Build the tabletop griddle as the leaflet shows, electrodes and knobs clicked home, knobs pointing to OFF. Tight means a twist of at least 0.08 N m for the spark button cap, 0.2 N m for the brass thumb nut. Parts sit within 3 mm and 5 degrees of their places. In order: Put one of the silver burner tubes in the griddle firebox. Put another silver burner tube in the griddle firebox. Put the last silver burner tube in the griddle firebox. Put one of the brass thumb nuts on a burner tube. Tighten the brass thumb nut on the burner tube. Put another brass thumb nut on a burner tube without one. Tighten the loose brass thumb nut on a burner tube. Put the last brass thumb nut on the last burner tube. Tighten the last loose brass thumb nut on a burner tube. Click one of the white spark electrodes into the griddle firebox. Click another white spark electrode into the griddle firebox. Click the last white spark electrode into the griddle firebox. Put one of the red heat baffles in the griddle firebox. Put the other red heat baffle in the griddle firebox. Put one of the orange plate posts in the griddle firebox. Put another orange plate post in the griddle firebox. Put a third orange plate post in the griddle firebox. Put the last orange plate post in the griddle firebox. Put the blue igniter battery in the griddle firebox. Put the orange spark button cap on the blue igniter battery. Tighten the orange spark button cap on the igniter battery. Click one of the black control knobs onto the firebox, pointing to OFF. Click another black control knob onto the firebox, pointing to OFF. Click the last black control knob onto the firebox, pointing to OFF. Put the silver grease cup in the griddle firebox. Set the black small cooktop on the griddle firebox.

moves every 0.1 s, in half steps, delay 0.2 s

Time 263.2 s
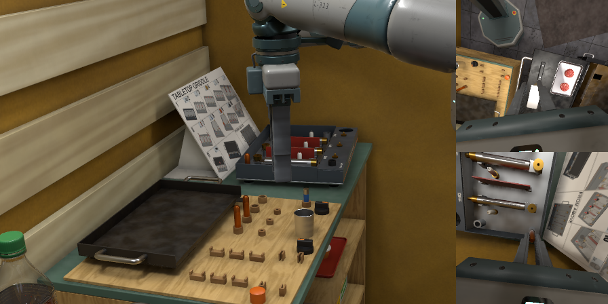C518 R527644778500600500404500527015e594565725 L515585478500600499504499400027e574529417

R504510498
R504510498
R502510498
R502510498
R502510498
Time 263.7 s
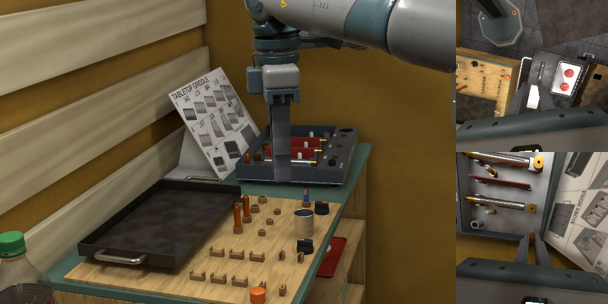C518 R527646778500600500404500527015e593566725 L515585478500600499504499400027e574529417

R502510498
R504510498
R504508498
R504506498
hold
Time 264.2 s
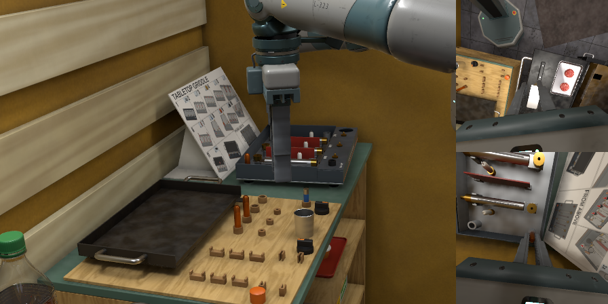C518 R527649778500600500404500527015e592567725 L515585478500600499504499400027e574529417

hold
R502500498
hold
hold
R502496498
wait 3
R502498498500500500515
hold
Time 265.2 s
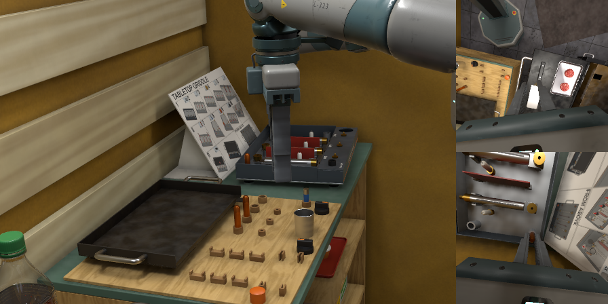C518 R527650778500600500404500527015e592567725 L515585478500600499504499400027e574529417

hold
hold
R502492498
R504482498500500502500
R503462490
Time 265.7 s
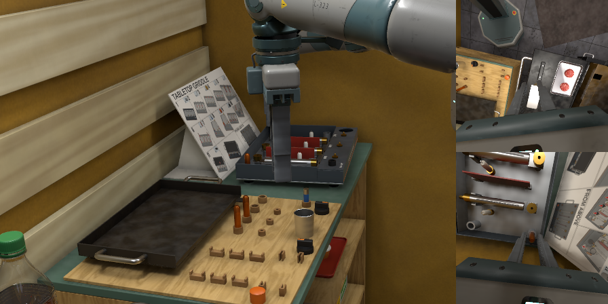C518 R527650778501600500404501527030e592567724 L515585478500600499504499400027e574529417

R500436476
R494420448
R486426407
R483444367
R477466337500500500500
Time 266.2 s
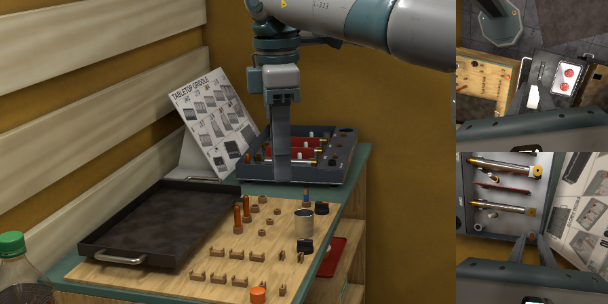C518 R526639772500600500404500527030e599562727 L515585478500600499504499400027e574529417

R476480323
R475490317
R475496315
R475498313
R475498313
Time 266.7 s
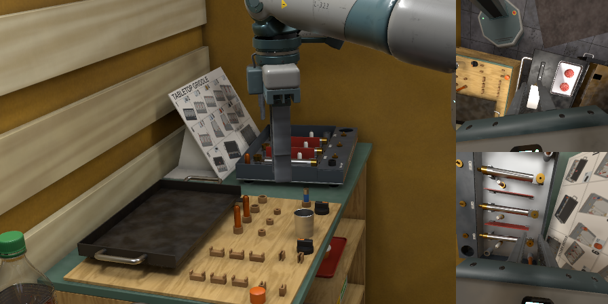C518 R521635739500600501404499527030e606559729 L515585478500600499504499400027e574529418

R473498314
R473498314e436522481
R473500314e422524474
R473498314e413524469
R473498314
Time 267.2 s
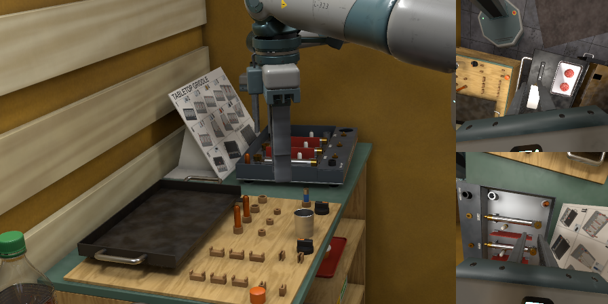C518 R515635706500600501404499527030e599562727 L515585478500600499504499400027e574529418

R473498316
R473498316
R475498317
R473498318
R473498318
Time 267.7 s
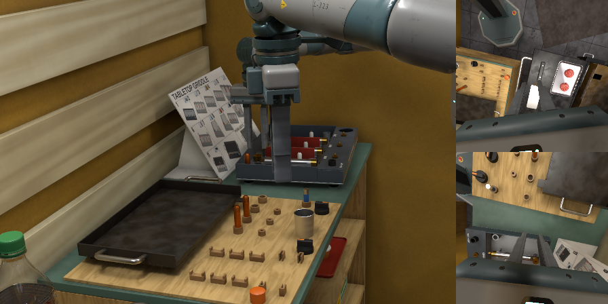C518 R509635666500600500404500527030e576569717 L515585478500600499504499400027e574529417

R473498318e378528402
R476500323
R477504339
R481510359
R485518385
